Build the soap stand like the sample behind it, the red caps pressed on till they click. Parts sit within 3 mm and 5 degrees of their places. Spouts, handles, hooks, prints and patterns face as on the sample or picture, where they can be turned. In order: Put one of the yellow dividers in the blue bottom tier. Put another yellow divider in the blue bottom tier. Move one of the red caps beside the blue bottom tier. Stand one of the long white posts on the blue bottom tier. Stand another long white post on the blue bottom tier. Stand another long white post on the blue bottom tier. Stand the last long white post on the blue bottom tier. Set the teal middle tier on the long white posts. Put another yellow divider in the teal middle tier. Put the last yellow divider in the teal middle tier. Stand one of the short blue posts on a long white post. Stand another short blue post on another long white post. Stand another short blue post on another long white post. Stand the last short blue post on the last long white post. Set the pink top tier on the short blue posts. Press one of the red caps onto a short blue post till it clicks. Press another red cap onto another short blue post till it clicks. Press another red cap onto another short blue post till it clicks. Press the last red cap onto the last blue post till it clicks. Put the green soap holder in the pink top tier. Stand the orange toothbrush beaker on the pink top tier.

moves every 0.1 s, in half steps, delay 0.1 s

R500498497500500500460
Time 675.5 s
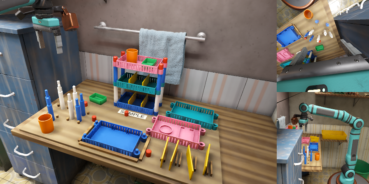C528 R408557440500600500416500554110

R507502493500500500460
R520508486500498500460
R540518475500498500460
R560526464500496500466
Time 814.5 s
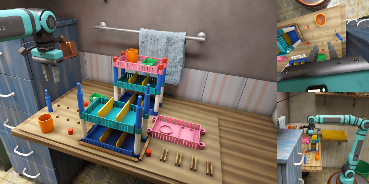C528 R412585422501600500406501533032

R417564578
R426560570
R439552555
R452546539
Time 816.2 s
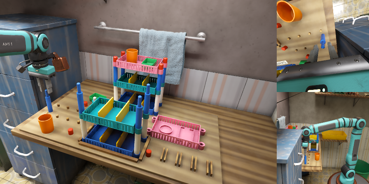C528 R394609438501600500406500533032

R500528497
R500514497
hold
R500500497500500500468
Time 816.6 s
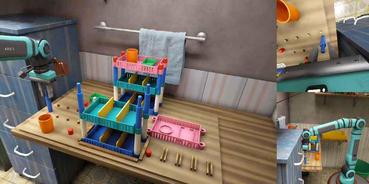C528 R394613438501600500406500533032

hold
hold
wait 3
R499482499
R503466497
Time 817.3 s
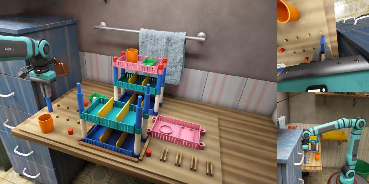C528 R394614438501600500406500533011

R520444495
R543430486
R571418475
R595412463
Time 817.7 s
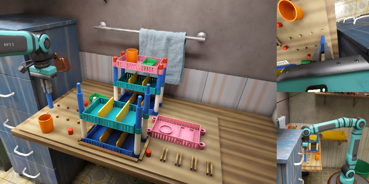C528 R397606437500600500405500533011

R608406453
R616404447
R615402446
R614400445
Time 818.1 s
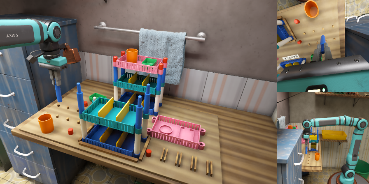C528 R414592431500600501406500533011

R615404443
R618408440
R625418439
R626430438
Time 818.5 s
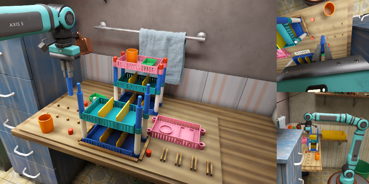C528 R431578423500600501406500533011

R624446440
R615460443
R598478451
R578492460
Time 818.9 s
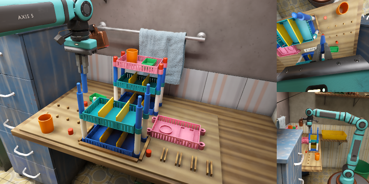C528 R450570414500600501406500533011

R550504474
R526510486
hold
hold
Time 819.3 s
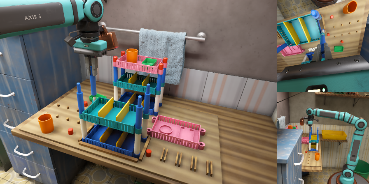C528 R458570410500600500405500533011

hold
hold
R499506499
R499512499
R499520499
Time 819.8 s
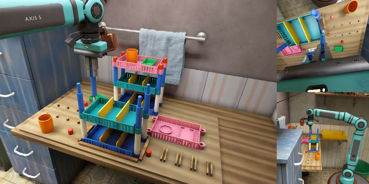C528 R458571410500600500406500533011

R499522499
R499524499
R499524499
R499526499
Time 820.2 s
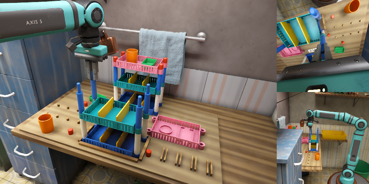C528 R458575410500600500406500533011

R499528499
R500528500
R500524500
R499518499
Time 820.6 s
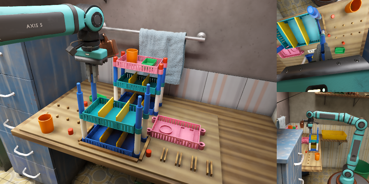C528 R458578410501600500406500533011

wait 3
R499508499
R499502499500500500510
R499500499
hold
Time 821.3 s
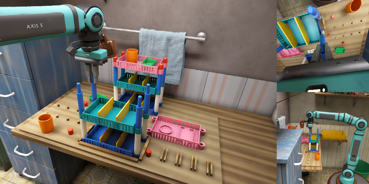C528 R458578410500600500406500533020

hold
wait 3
R500484497
R500468497
R499446499
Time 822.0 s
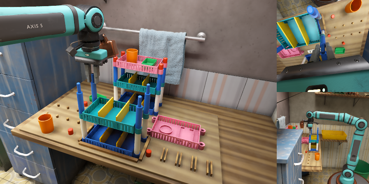C528 R458578410501600500405500533021

R504428499
R531426497
R567432494
R603462488
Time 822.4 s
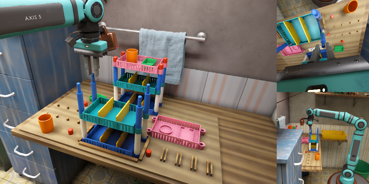C528 R459569410501600501405500533021

R627494487500500500503
R639524482
R642544482
R639560479
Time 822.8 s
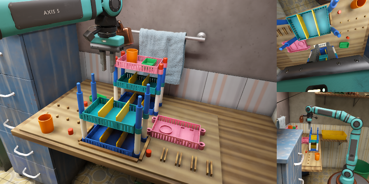C528 R476565409500600501406500533024

R635570480
R630578479
R629582480
R627582479
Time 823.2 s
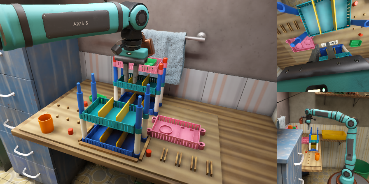C528 R497575406500600501406500533024

R627582479
R629580480
R629578480
R630576481500502500500
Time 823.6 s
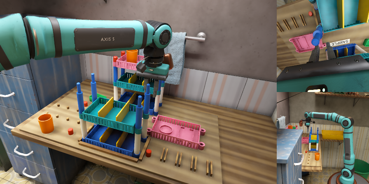C528 R517588403500600501406500533024

R630574481
R632574483
R632576483
R630576484
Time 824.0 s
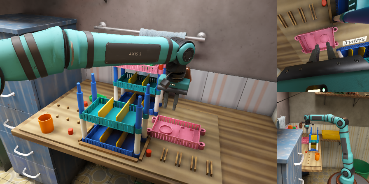C528 R537600400499600501406499534024

R629576483
R619570484
R606566485
R584558488
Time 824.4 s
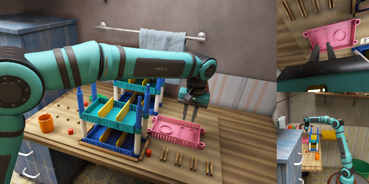C528 R558612398499600501406499534024

R564550491
R540538495
R520524497
R507514499
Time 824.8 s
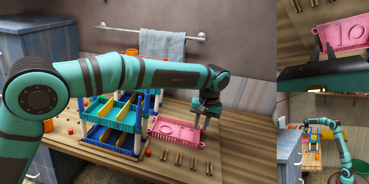C528 R569621397500600501406499534024

hold
hold
hold
hold
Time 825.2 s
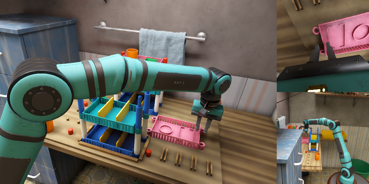C528 R571623397500600501406500534024

hold
hold
R494494500
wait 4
R497508500
R496520499
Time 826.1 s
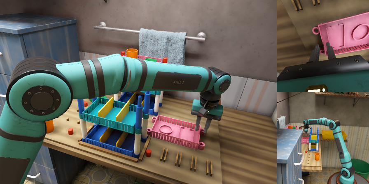C528 R570623397500600501406500534024

R496534499
R496542499
R497540500
R497532500
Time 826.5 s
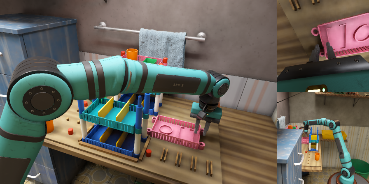C528 R570627397500600501406500534024

R497518500
hold
hold
R497498500499500499476
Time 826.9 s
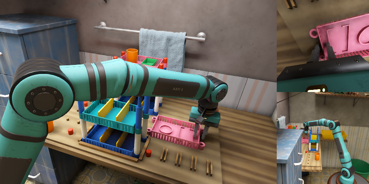C528 R570632397500600501406500534024

hold
hold
hold
hold
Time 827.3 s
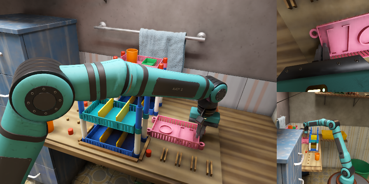C528 R570632397500600500406500534002

hold
R499480499
R499462499
R497434500
R494410500
R491382503501500501500
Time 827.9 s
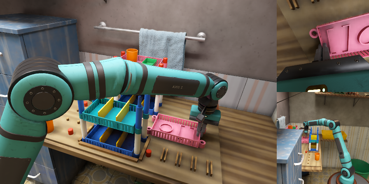C528 R570628397501600500406501534003

R487360504
R479348507
R470344510
R457346514
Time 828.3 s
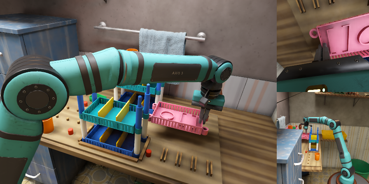C528 R569609397501600500406500533003

R446348519
R430356523
R418364527
R405374529
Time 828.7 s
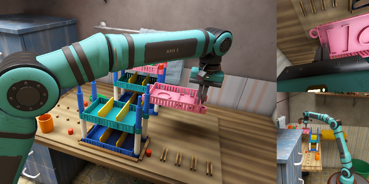C528 R562586400501600500406500534003

R395378527
R390386507501498501500
R384396485
R377420458
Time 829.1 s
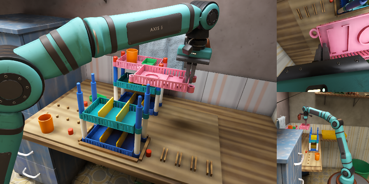C528 R547568404501600500406501533003

R369444438
R365472428
R364488424499500501500
R371500428
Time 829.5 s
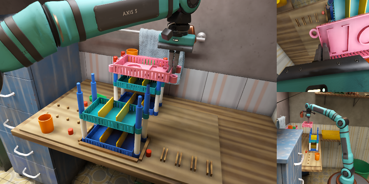C528 R529558396501600501405500533003

R382508434
R402514445
R423518458
R449518474
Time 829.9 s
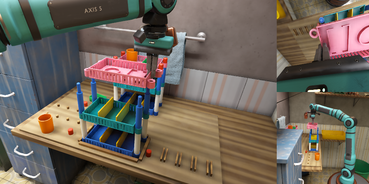C528 R510559386501600500405501533003

R472516486
hold
hold
hold
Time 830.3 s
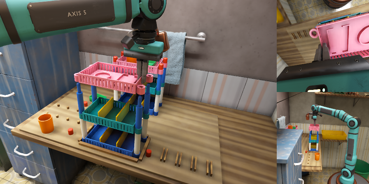C528 R504562383500600500405500533003

hold
R496500499
R496504499
R496508499
R496510499501498501500
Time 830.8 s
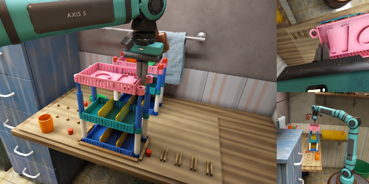C528 R504563382500600500405500533003

R497512500
R497512500
R497512500
R497512500
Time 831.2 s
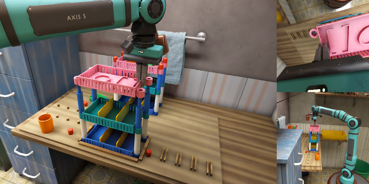C528 R504565382500600500405500532003

R496510499
R497512500
R497512500
R497512500
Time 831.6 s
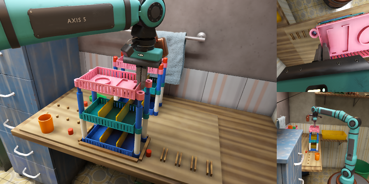C528 R504567382500600500405500532003

R496512499
R496512499
R497512497
R499512499
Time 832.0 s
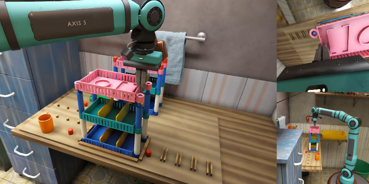C528 R504570382500600500405500532003

R499512499
R497512500
R497512500
R497512500
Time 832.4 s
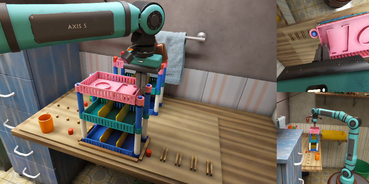C528 R504572382500600500405500532003

R497508500
hold
hold
hold
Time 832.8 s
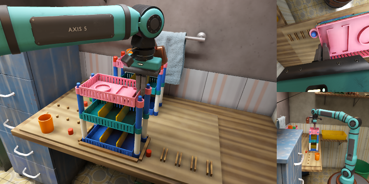C528 R504574383500600500405500532003

R496498499500500500511
hold
hold
hold
